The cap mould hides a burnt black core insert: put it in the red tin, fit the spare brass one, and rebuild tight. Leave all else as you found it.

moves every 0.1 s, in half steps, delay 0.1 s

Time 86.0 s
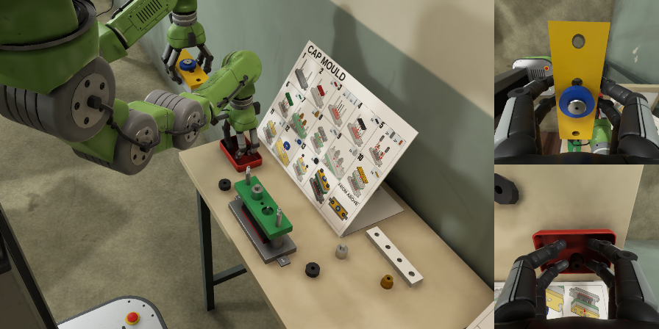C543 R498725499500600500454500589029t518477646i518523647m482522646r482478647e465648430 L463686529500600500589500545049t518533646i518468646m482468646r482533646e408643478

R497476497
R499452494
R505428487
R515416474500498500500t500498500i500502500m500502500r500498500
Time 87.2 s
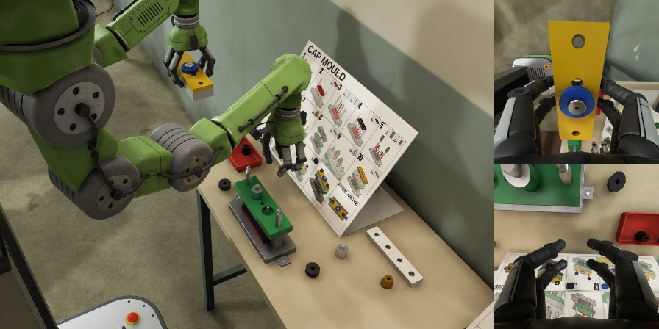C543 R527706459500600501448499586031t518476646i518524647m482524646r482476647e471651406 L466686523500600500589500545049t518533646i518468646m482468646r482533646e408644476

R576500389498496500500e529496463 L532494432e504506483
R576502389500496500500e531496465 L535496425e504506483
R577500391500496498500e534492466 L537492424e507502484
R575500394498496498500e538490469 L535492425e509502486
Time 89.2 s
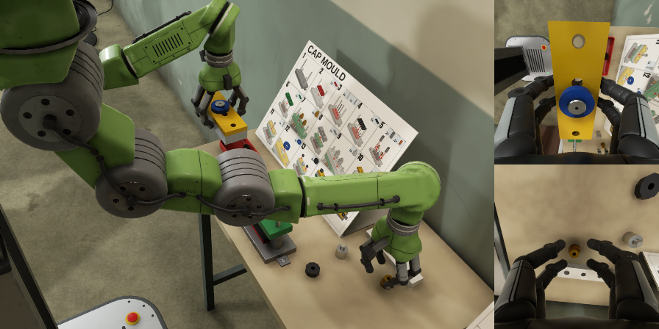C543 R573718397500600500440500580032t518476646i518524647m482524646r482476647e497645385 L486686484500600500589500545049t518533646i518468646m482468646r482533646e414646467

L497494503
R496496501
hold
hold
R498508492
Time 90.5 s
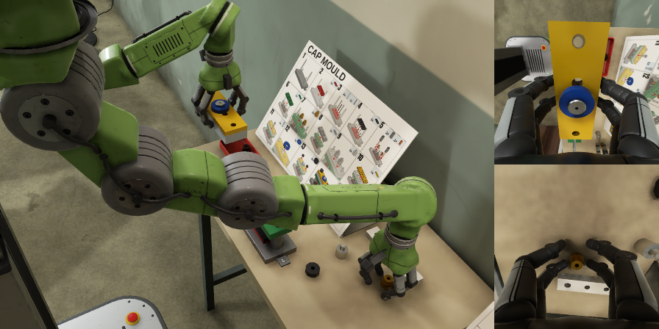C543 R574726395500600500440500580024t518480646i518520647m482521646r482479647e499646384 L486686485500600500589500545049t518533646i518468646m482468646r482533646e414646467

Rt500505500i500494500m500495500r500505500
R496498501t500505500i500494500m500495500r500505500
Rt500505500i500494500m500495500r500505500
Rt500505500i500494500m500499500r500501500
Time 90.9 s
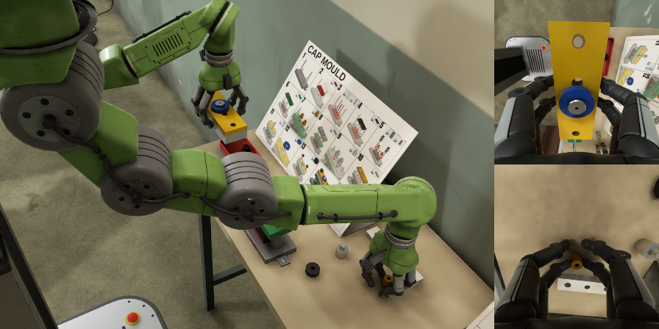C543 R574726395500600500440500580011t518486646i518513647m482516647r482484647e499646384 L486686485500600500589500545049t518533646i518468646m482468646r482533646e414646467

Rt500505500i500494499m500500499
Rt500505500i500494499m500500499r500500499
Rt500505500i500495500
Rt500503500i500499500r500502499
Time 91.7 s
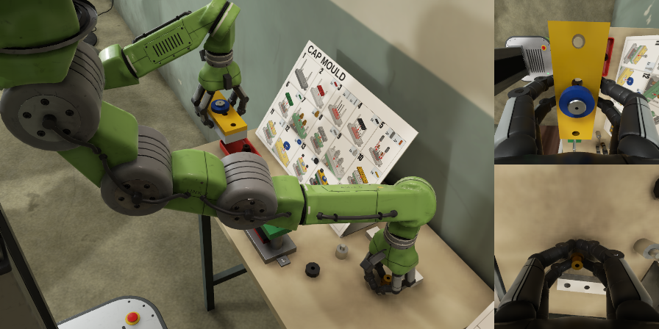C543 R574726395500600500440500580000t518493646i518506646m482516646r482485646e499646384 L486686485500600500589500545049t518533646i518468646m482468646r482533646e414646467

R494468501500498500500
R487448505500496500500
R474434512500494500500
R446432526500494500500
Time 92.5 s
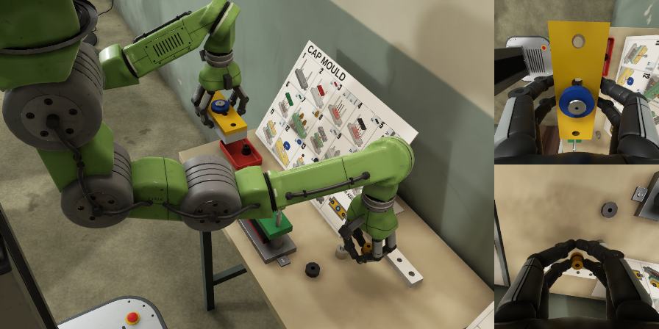C543 R555704404502600500433501575000t518493646i518506646m482516647r482485646e477649386 L486686485499600500589500545049t518533646i518468646m482468646r482533646e414646468

R396446551501492504500m500495498
R396448549501492504500
R395448551500492502500
R395454552498492502500
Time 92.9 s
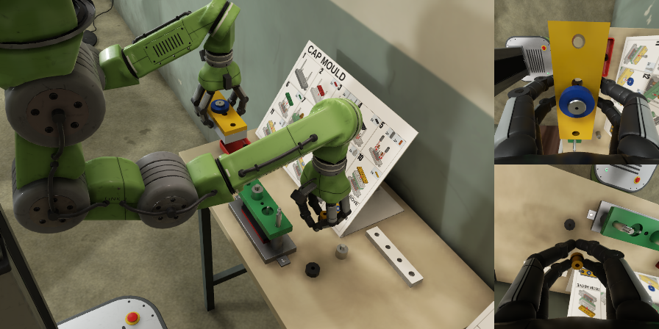C543 R533693415501600501429501571000t518493646i518506646m482516646r482485646e461647385 L486686485499600500589500545049t518533646i518468646m482468646r482533646e414646468

R396466551499492504500
R415506541501492504500
R437542530500492502500
R465556516500492502500
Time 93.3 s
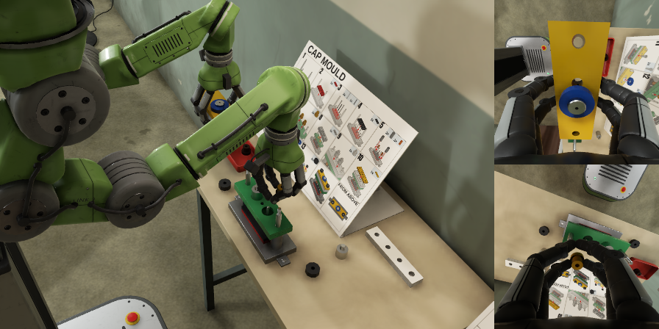C543 R513690425501600500425501566000t518493646i518506646m482516646r482485646e450649383 L485686485500600500589500545049t518533646i518468646m482468646r482533646e414647468

R485546505500494502500
R494526499
hold
hold
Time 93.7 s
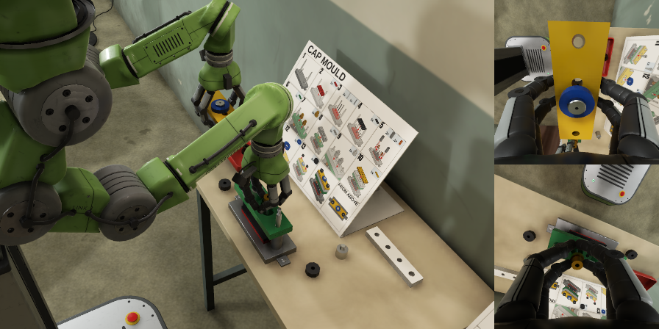C543 R510699426500600500423500564000t518493646i518506646m482516646r482485646e449653383 L486686485500600500589500545049t518533646i518468646m482468646r482533646e414647468

hold
hold
hold
R500506498
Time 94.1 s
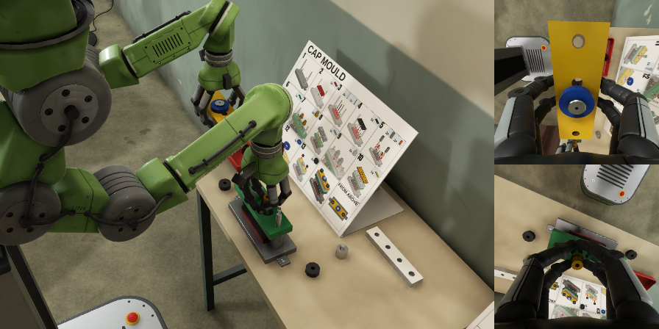C543 R510698426500600500423500564000t518493646i518506646m482516646r482485646e449653383 L486686485500600500589500545049t518533646i518468646m482468646r482533646e414647468

R500514498
R500518498
R498520498
R498518498
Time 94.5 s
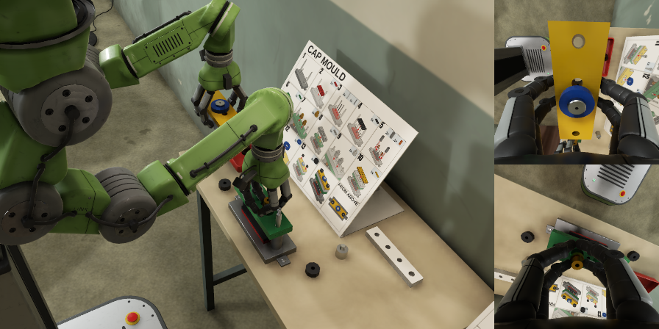C543 R511702426500600500423500564000t518493646i518506646m482516646r482485646e448655382 L486686485500600500589500545049t518533646i518468646m482468646r482533646e414647468

R498516498
R498514500
R498510498t500502499i500497498
R498504498500498500500t500498500i500501499m500498499r500503499
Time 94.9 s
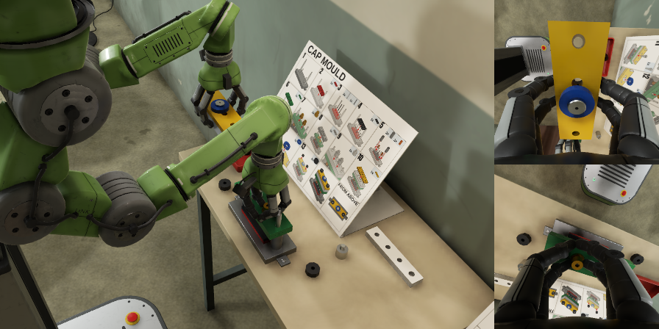C543 R511706426500600500423500564000t518493646i518506646m482516646r482485646e448656382 L486686485500600500589500545049t518533646i518468646m482468646r482533646e414647468

Rt500492501i500509501m500501500r500498500
Rt500488500i500514501m500504500r500495500
R498500498500498500500t500490500i500513501m500504500r500494500
Rt500492500m500504500r500495500
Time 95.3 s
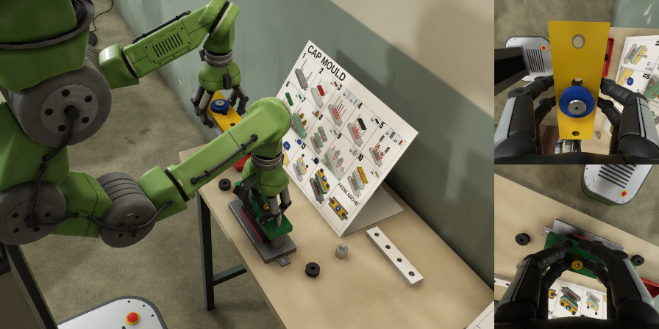C543 R511706426500600500422500563016t518483646i518515646m482518646r482483646e448656382 L486686485500600500589500545049t518533646i518468646m482468646r482533646e414647468

Rt500497500r500496500
Rm500503501r500497501
Rr500497501
R498496498t500502500i500496499m500498500r500502500
R498478498t500506498i500491497m500492497r500508497
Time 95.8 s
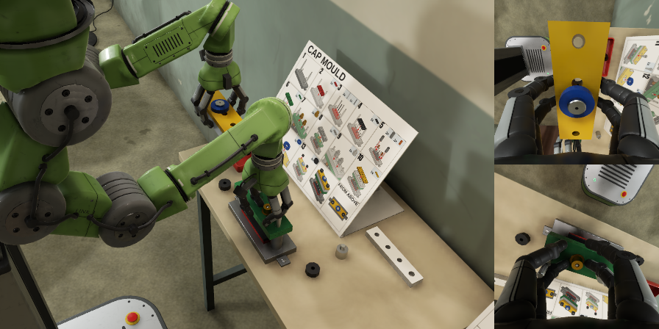C543 R511706426500600500422500562026t518479646i518521647m482521646r482479646e448656382 L486686485500600500589500545049t518533646i518468646m482468646r482533646e414647468

R500456498t500508498i500488496m500488496r500513496
R503432497t500498501i500503501m500502501r500498501
R515418493t500493502i500510503m500509503r500492503
R550436483500498500500t500491502i500512503m500511503r500489503
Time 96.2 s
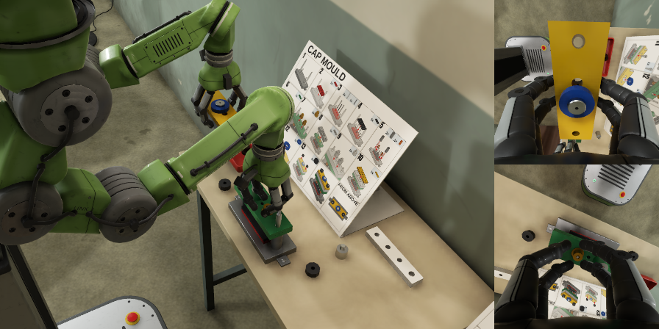C543 R512695426500600500422500562016t518483646i518515645m482515645r482485645e450650383 L486686485500600500589500545049t518533646i518468646m482468646r482533646e414647468

R586466473i500507501r500493501
R605504467m500503500
R611534464500498500500
R607552465
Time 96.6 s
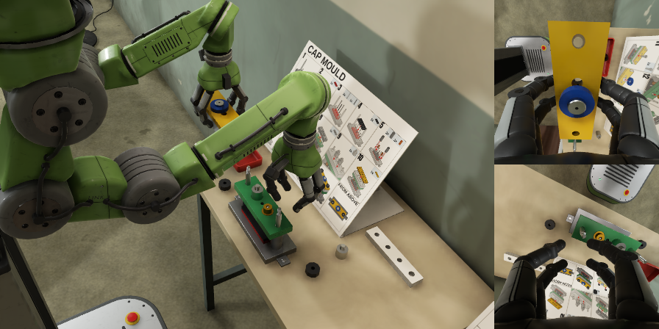C543 R531691420499600500421499562032t518476647i518524647m482524647r482476647e466647388 L485686485500600500589500545049t518533646i518468646m482468646r482533646e414647468

R597560467
R572568474
R548574484501498496500
R523566491
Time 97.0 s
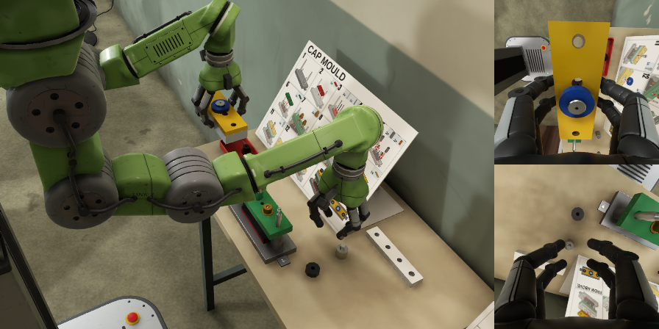C543 R550706414498600500421498561032t518476647i518524647m482524647r482475647e479650389 L486686485500600500589500545049t518533646i518468646m482468646r482533646e414647467

R507550496
R500528500
hold
R496500501
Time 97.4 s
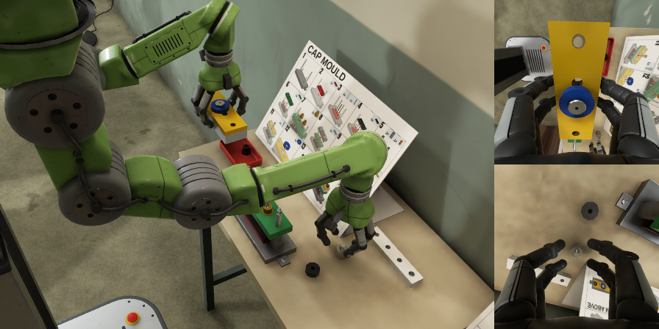C543 R553715413499600500420499560032t518476647i518524647m482524647r482475647e479653389 L486686485500600500589500545049t518533646i518468646m482468646r482533646e414647467

hold
R496500499
R498510498
R498520498500500498500
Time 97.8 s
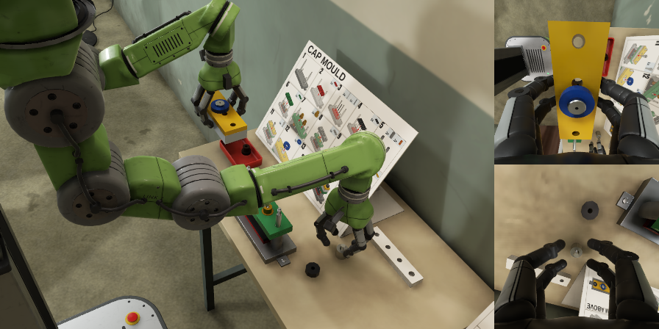C543 R552715413500600500420499560032t518476647i518524647m482524647r482475647e479653389 L486686485500600500589500545049t518533646i518468646m482468646r482533646e414647468

R498528498
R498532500
R498530500
R498526498
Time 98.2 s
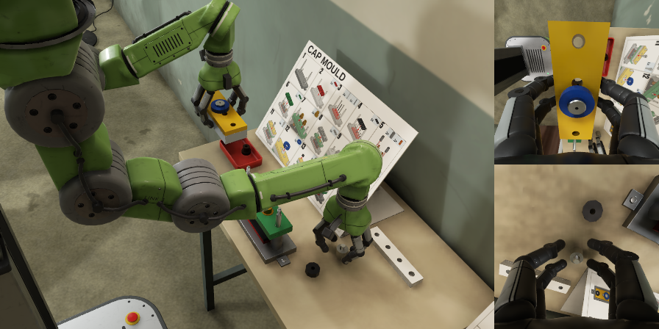C543 R553722413500600500420500560032t518476647i518524647m482524647r482475647e479655389 L486686485500600500589500545049t518533646i518468646m482468646r482533646e414647468

R498518498
R496512499t500504500i500496500m500497500r500504500
Rt500506500i500494500m500495500r500506500
Rt500506500m500495500
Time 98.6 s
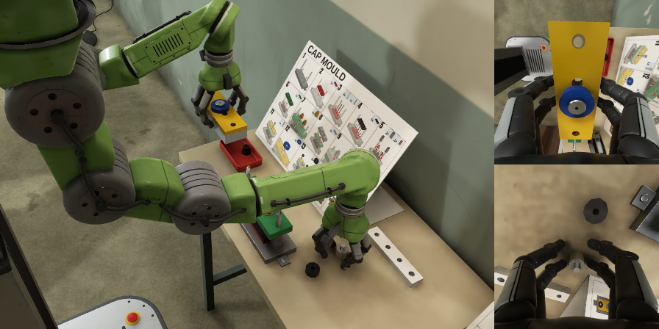C543 R552726413500600500420500560029t518478647i518522647m482523647r482477647e479656389 L486686485500600500589500545049t518533646i518468646m482468646r482533646e414647468

R498498498t500506500i500494500m500495500r500506500
Rt500506500i500494500m500494500r500503500
Rt500506500i500494500m500499500r500501500
Rt500506499i500494499r500501499
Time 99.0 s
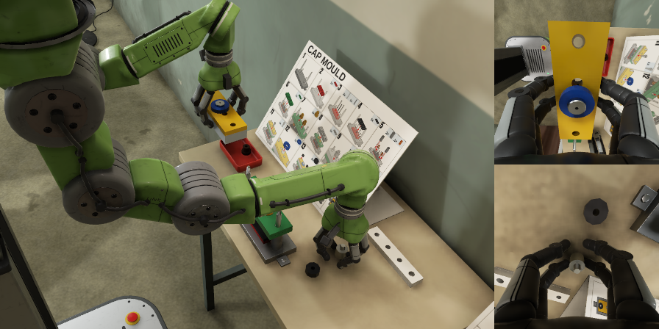C543 R553726413500600500420500560014t518486647i518515647m482519648r482480648e479656389 L486686485500600500589500545049t518533646i518468646m482468646r482533646e414647468

Rt500506500i500494500m500500499r500501499
Rt500505500i500494500
Rt500505500i500495500
Rt500502500m500498500
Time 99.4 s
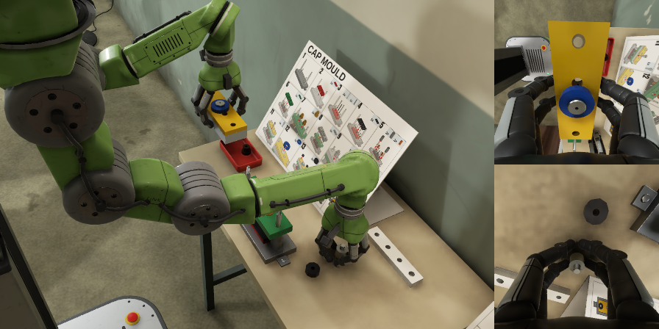C543 R553726413500600500420500560000t518493647i518509647m482520647r482480647e479656389 L486686485500600500589500545049t518533646i518468646m482468646r482533646e414647468

Rt500503498i500495497m500493498r500507498
Rt500507496i500489494m500487495r500514495
Rt500511494i500483491m500481492r500520492
Rt500505498i500493497m500490497r500510497
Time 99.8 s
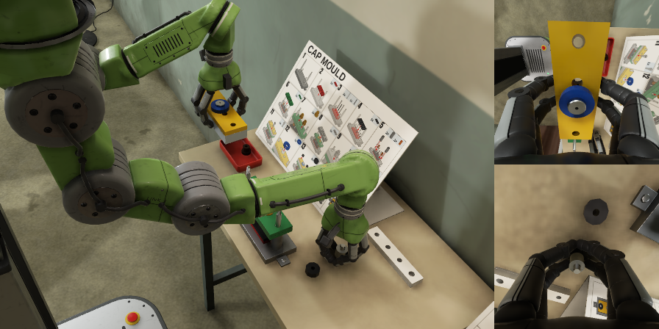C543 R552726413500600500420500560000t518495646i518506646m482518646r482482646e479656389 L486686485500600500589500545049t518533646i518468646m482468646r482533646e414647468

Rt500501499i500498499m500495499r500505498
hold
Rt500501499
hold
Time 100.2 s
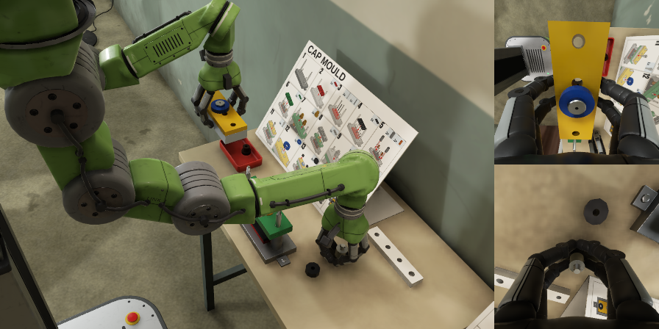C543 R552726413500600500420500560000t518494646i518507646m482519647r482481646e479656389 L486686485500600500589500545049t518533646i518468646m482468646r482533646e414647468

hold
Rr500506499
hold
hold
Rr500506498
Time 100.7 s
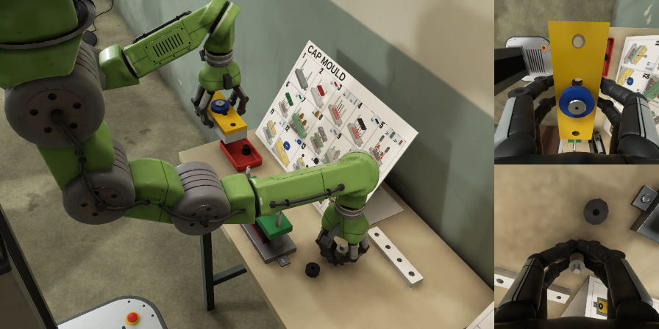C543 R553726413500600500420500560000t518494646i518507646m482519647r482481647e479656389 L486686485500600500589500545049t518533646i518468646m482468646r482533646e414647468

hold
hold
hold
hold
Rt500503499
hold
hold
hold
hold
Li499548476m499548476r499452477
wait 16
R498496500
R498484500
R498470498 Li499548476m499548476r499452477
R498452498 Li499548476m499548476r499452477
R496432499500502500500 Li499548476m499548476r499452477
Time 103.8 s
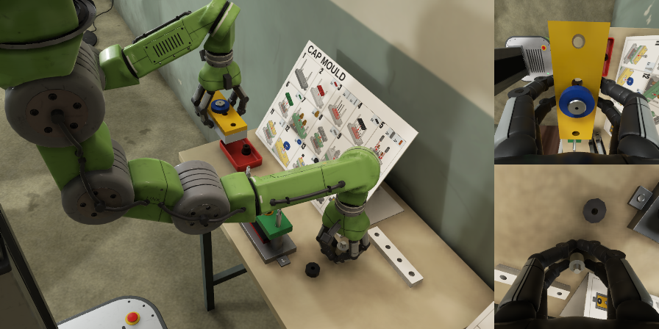C543 R552722413500600500420500560000t518494646i518507646m482519647r482481647e478655389 L486686485500600500589500545049t518533646i518468646m482468646r482533646e414647468

R490410502 Li499548476m499548476r499452477
R477398507 Li499548476m499548476r499452477
R452402514 Li499548476m499548476r499452477
R427414522498502502500 Li499548476m499548476r499452477
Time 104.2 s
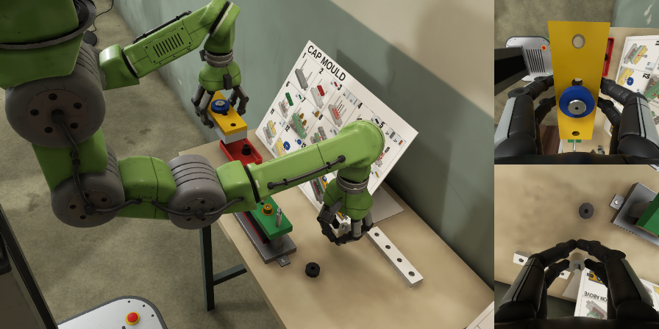C543 R549703414501600500421501561000t518494646i518507646m482519647r482481647e474650388 L486686485500600500589500545049t518533646i518468646m482468646r482533646e414646468

R406434529 Li499548476m499548476r499452477
R393454533500502502500 Li499548476m499548476r499452477
R387468535500502502500 Li499548476m499548476r499452477
R390480532 Li499548476m499548476r499452477
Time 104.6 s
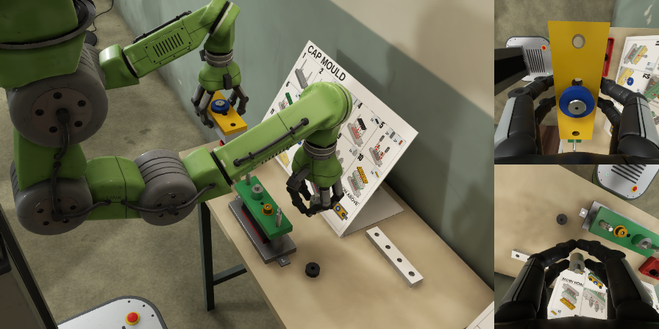C543 R529690421502600501422501562000t518494646i518507646m482519647r482481647e459649386 L486686485500600500589500545049t518533646i518468646m482468646r482533646e414646468

R407510526499502504500 Li499548476m499548476r499452477
R433540521 Li499548476m499548476r499452477
R461552510500502502500 Li499548476m499548476r499452477
R484544503 Li499548476m499548476r499452477
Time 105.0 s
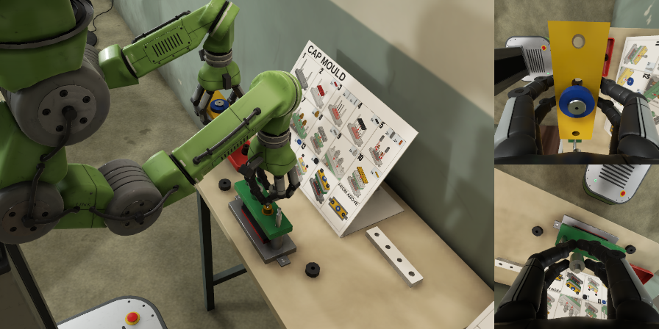C543 R511694426501600500422501563000t518494646i518507646m482519647r482481647e450654383 L485686485500600500589500545049t518533646i518468646m482468646r482533646e414647468

R494524499 Li499548476m499548476r499452477
R496506499 Li499548476m499548476r499452477
Li499548476m499548476r499452477
Li499548476m499548476r499452477
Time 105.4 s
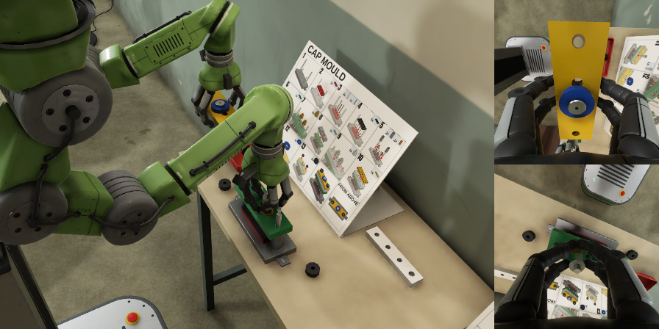C543 R510699426500600500423500564000t518494646i518507646m482519647r482481647e449656383 L486686485500600500589500545049t518533646i518468646m482468646r482533646e414647468

R498498498 Li499548476m499548476r499452477
Li499548476m499548476r499452477
Li499548476m499548476r499452477
Li499548476m499548476r499452477
Li499548476m499548476r499452477
R497498497 Li499548476m499548476r499452477
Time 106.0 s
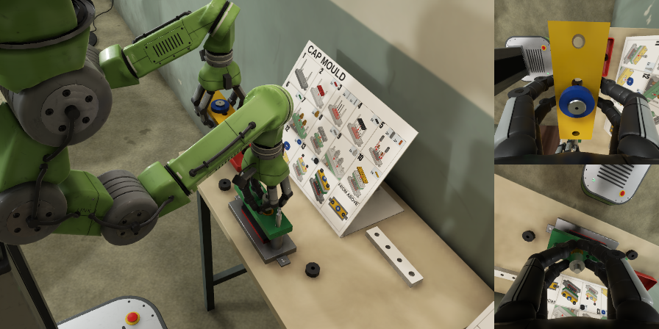C543 R510699426500600500423500564000t518494646i518507646m482519647r482481647e449656383 L486686485500600500589500545049t518533646i518468646m482468646r482533646e414647468

Li499548476m499548476r499452477
Li499548476m499548476r499452477
Li499548476m499548476r499452477
Li499548476m499548476r499452477
Li499548476m499548476r499452477
Li499548476m499548476r499452477
Li499548476m499548476r499452477
Li499548476m499548476r499452477
Li499548476m499548476r499452477
Li499548476m499548476r499452477
Li499548476m499548476r499452477
Li499548476m499548476r499452477
Li499548476m499548476r499452477
Li499548476m499548476r499452477
Li499548476m499548476r499452477
R498504500 Li499548476m499548476r499452477
R498510500 Li499548476m499548476r499452477
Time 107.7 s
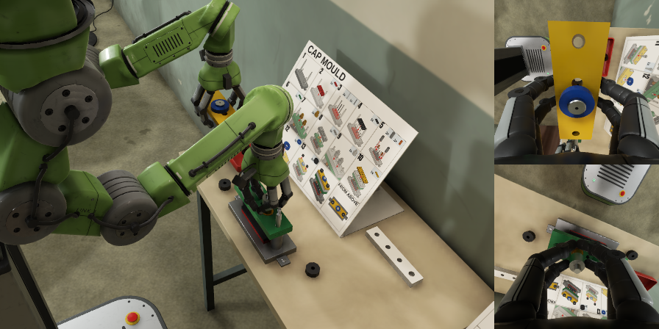C543 R510700426500600500423500564000t518494646i518507646m482519647r482481647e449656383 L486686485500600500589500545049t518533646i518468646m482468646r482533646e414647468

R498514498 Li499548476m499548476r499452477
R498516498 Li499548476m499548476r499452477
R498516498 Li499548476m499548476r499452477
R498514498 Li499548476m499548476r499452477
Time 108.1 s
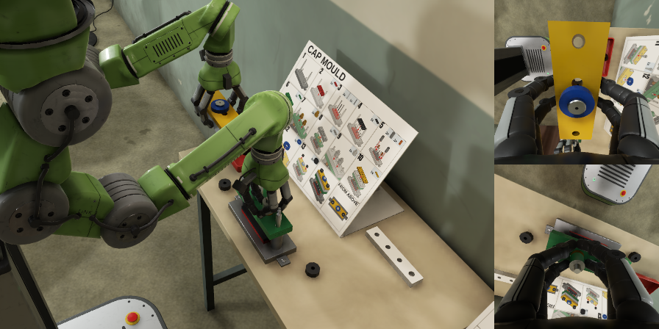C543 R510703426500600500423500564000t518494646i518507646m482519647r482481647e449658383 L486686485500600500589500545049t518533646i518468646m482468646r482533646e414647468

R498506498500500500500t500500499i500499499m500496498r500504498 Li499548476m499548476r499452477
Rt500492500i500507500m500500499r500500499 Li499548476m499548476r499452477
R498498498500498500500t500484501i500515501m500504500r500496500 Li499548476m499548476r499452477
Rt500484501i500516501m500505500r500495500 Li499548476m499548476r499452477
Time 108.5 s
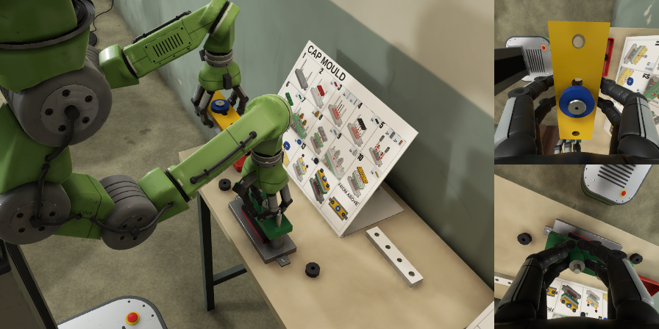C543 R510704426500600500422500563011t518486646i518513646m482521646r482480646e449658383 L486686485500600500589500545049t518533646i518468646m482468646r482533646e414647468

Rr500495500 Li499548476m499548476r499452477
Rr500497500 Li499548476m499548476r499452477
Li499548476m499548476r499452477
Rt500499500i500501500 Li499548476m499548476r499452477
Li499548476m499548476r499452477
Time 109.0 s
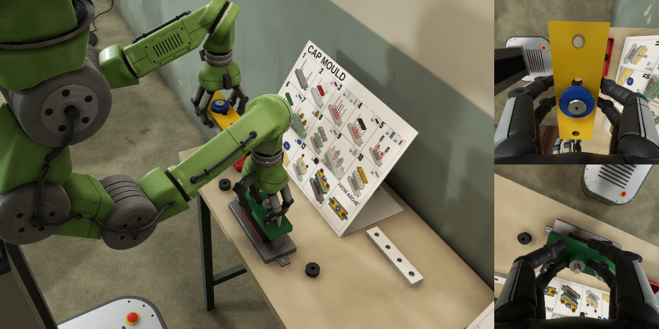C543 R511704426500600500422500563032t518476646i518524647m482524646r482475646e449658383 L486686485500600500589500545049t518533646i518468646m482468646r482533646e414647468

R498486498 L501494487i499548476m499548476r499452477
R498466498 L510494471i499548476m499548476r499452477
R506446490500492500500 L521492455i499548476m499548476r499452477
R520432477500480500500t500499500i500501500m500501500 L526492441i499548476m499548476r499452477
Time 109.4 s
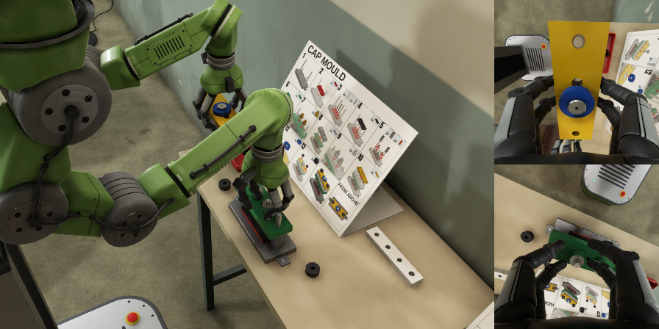C543 R511698425500600500421500561033t518475646i518524647m482525646r482475646e449655383 L488686480500600500589500545049t518533646i518468646m482468646r482533646e416647466

R546442455500470500500t500497500i500503500m500503500r500497500 L533494425i499548476m499548476r499452477
R573468431500462500500 L541494413i499548476m499548476r499452477
R587492420500460500500 L545494406i499548476m499548476r499452477
R590508415500460500500 L547494404i499548476m499548476r499452477
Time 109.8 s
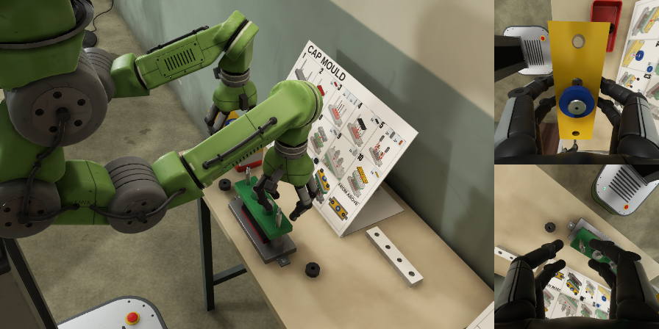C543 R526690412500600501407499538038t518473647i518527647m482527646r482473646e457648383 L497686462499600500589501545049t518533646i518468646m482468646r482533646e424647462

R575538429498458498500 L545494404i499548476m499548476r499452477e544482468
R553576450498458498500e520512498 L542492409i499548476m499548476r499452477e544480466
R529598471500458498500e511516496 L536494419i499548476m499548476r499452477e542490468
R508598490501458496500e502514498 L530496430i499548476m499548476r499452477e537494472
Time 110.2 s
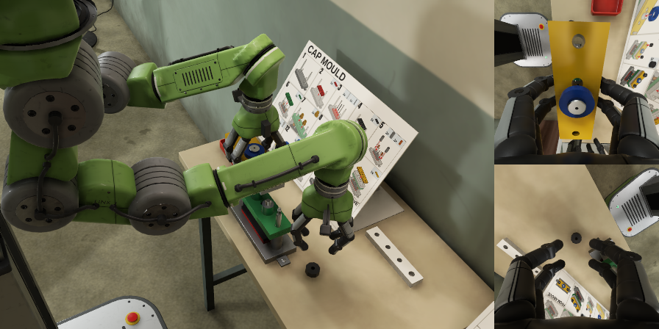C543 R539705400498600500400498507039t518472647i518527647m482527646r482472646e465649382 L507687442499600501589501545049t518533646i518468646m482468646r482533646e434644454

R498582500499460496500e494506499 L519504455i499548476m499548476r499452477e524500480
R495562503499464496500e498500500 L508516480i499548476m499548476r499452477e509510492
R495538503501476496500 L499524496i499548476m499548476r499452477e500516500
R495516503502490498500e496506499 L497520503i499548476m499548476r499452477e498514502
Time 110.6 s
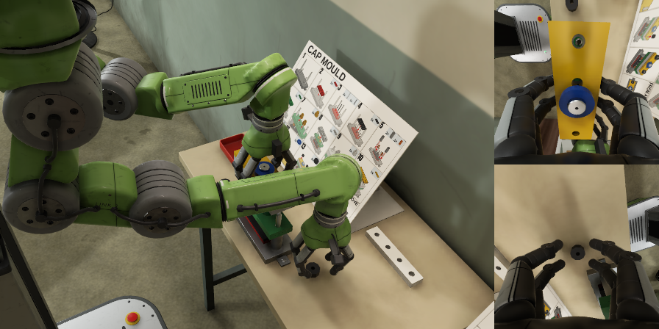C543 R539719400499600500402499481039t518472647i518527647m482527646r482472646e464650382 L510692435499600500589501545049t518533646i518468646m482468646r482533646e437646451

Re500500500 L497516503i499548476m499548476r499452477e498512502
L496516501i499548476m499548476r499452477
L498518500i499548476m499548476r499452477
L498516500i499548476m499548476r499452477
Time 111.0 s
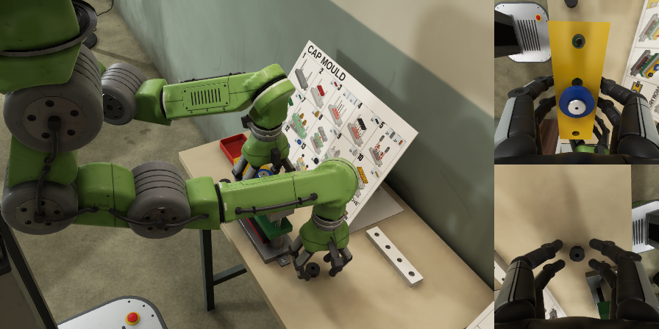C543 R539719400500600500402500480039t518472647i518527647m482527646r482472646e464649382 L510697435499600500589501545049t518533646i518468646m482468646r482533646e437649452

L498514502i499548476m499548476r499452477
L496514501i499548476m499548476r499452477
L496506501i499548476m499548476r499452477
Li499548476m499548476r499452477
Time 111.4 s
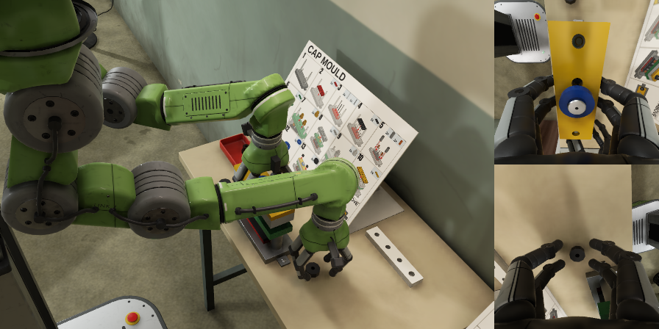C543 R539720400500600500402500480039t518472647i518527647m482527646r482472646e464650382 L511701435499600500589500545049t518533646i518468646m482468646r482533646e436651452

Li499548476m499548476r499452477
Li499548476m499548476r499452477
Li499548476m499548476r499452477
Li499548476m499548476r499452477
Li499548476m499548476r499452477
R496496501 L496492501i499548476m499548476r499452477
Li499548476m499548476r499452477
L496492501i499548476m499548476r499452477
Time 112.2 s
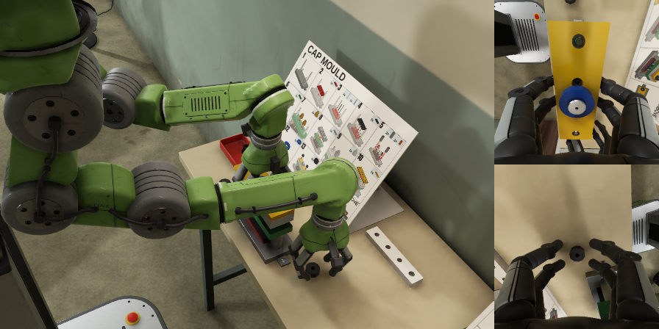C543 R539719400500600501402500480039t518472647i518527647m482527646r482472646e464649382 L510701435500600500589500545049t518533646i518468646m482468646r482533646e436651452

Li499548476m499548476r499452477
R496498501 Li499548476m499548476r499452477
L496494501i499548476m499548476r499452477
L496500501i499548476m499548476r499452477
L496508501i499548476m499548476r499452477
L496510501i499548476m499548476r499452477
L496508501i499548476m499548476r499452477
